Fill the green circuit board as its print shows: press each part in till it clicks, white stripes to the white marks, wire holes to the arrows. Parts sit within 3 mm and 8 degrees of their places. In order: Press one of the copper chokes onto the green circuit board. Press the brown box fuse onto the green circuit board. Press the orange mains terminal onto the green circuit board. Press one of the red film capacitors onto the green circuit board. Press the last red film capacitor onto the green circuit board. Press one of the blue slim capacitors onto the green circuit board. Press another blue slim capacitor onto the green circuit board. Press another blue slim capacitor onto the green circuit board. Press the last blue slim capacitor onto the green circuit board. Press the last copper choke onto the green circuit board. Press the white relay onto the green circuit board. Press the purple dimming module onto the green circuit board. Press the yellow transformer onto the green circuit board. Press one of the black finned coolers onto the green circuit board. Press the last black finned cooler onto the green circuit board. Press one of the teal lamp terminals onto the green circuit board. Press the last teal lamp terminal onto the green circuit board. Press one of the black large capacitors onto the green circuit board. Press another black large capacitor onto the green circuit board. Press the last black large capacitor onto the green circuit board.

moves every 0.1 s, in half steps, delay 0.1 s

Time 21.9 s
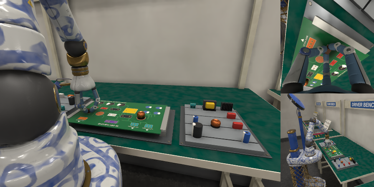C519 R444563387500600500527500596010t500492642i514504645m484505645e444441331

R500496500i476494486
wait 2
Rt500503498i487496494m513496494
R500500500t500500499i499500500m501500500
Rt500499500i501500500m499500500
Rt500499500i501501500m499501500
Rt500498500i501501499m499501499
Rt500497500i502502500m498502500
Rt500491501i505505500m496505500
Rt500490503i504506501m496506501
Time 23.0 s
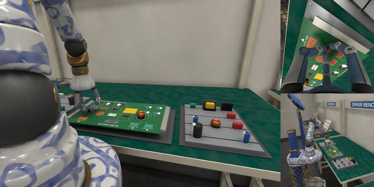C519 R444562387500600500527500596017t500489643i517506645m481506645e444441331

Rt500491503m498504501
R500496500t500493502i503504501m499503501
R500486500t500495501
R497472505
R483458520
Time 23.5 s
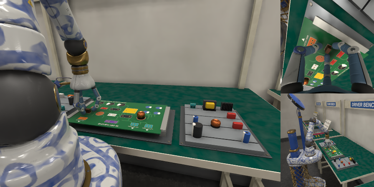C519 R444561387500600500527500596033t500476646i522512646m478512646e444441330

R468452542
R449464570
R431478592
R424490601
R423498603
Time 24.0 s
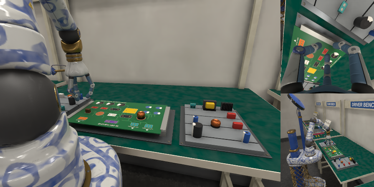C519 R433551402501600499527501596035t500475646i522513646m478513647e440443335

R422502605501498503500e452560574
R424504604
R425510602
R431518596503500502500
R446528575
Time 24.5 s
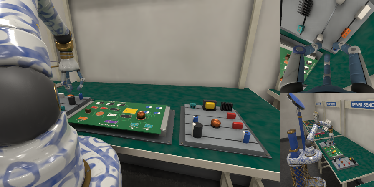C519 R412551431501600498526502596035t500475646i522513646m478513647e428462357

R463534550
R482530526
R494522510
R501510503
R502506501
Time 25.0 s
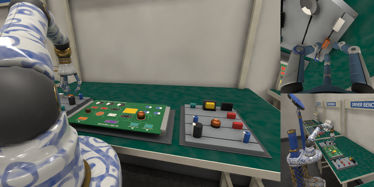C519 R403559443500600499526501597035t500475646i522513646m478513647e424477367

hold
hold
hold
R500508500
R500518500
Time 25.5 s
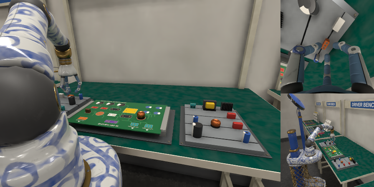C519 R403560443500600500526500597035t500475646i522513646m478513647e424477367

R500522500
R500520500t500502500i498499500m502499500
R500512500t500504500i496498500m504498500
R500506500t500504500
Rt500504500i496498500m504498500
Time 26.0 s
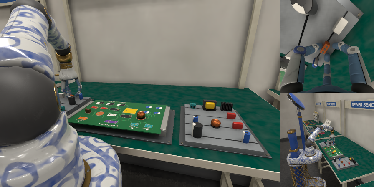C519 R403565443500600500526500597030t500477646i520512647m480511647e423479368

Rt500504500i496498500m504497500
Rt500504500i496498500m504497500
Rt500499500i496497500m504497500
Ri496497500m505498500
Ri496497500m501500500
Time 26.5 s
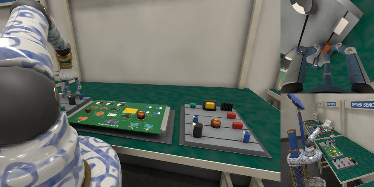C519 R403565443500600500526500597020t500480647i515509647m485508647e423479368

Ri495497500
Ri495497500
Ri495497500
Rt500514494i484491490m517490490
Rt500527486i471483475m531482476
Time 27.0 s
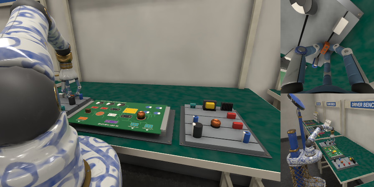C519 R403565443500600500526500597017t500478647i510506648m486508647e423479368

Rt500534477i464478459m538478462
R500498500t500533477i468479463m531480468
R500486500t500533478i467478463m532480467
R501470498
R506450494
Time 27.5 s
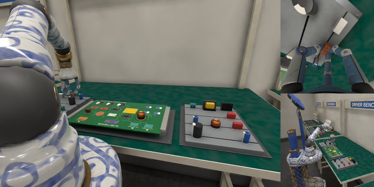C519 R403563443500600500526500597006t500482645i504506644m495506643e423479368

R510440483
R527442455
R546450427
R562468404500502500500
R569486392498502499500e531414413
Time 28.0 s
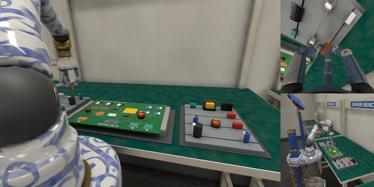C519 R410549431499600501526500596006t500482645i504506644m495506643e427463358

R570496386
R571500384498502499500
R572500387
R572502387
R571512389497502498500
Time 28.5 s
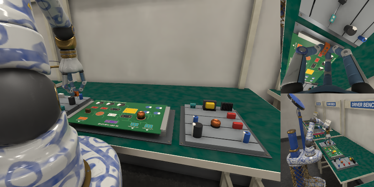C519 R430548400499600501528499596006t500482645i504506644m495506643e439443333

R568522394
R552530417
R535534444
R519532472
R506524490
